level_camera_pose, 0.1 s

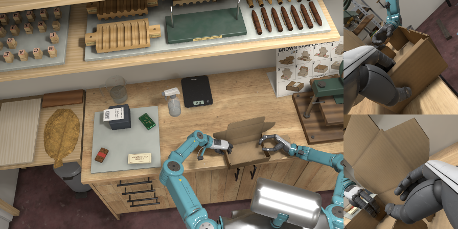R 342 1598 789, -96 10 -26, -27 -15 95, 22, tips 21 31 124, 21 68 125, 5 67 125. L 148 1636 778, 24 97 2, -97 24 -8, 9, tips 15 -38 123, 21 -62 125, 4 -62 124. Base. Camera 1676, -7 84 53, 100 8 0
R585899447404510474473485595022t500500500i500500500m500500500 L537909445524597502403524492009t500500500i500500500m500500500 B500500500

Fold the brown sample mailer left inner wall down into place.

R586902447404510475473483595027t494496500m499501500 L537909445524597502403524492011t500501501i501501500
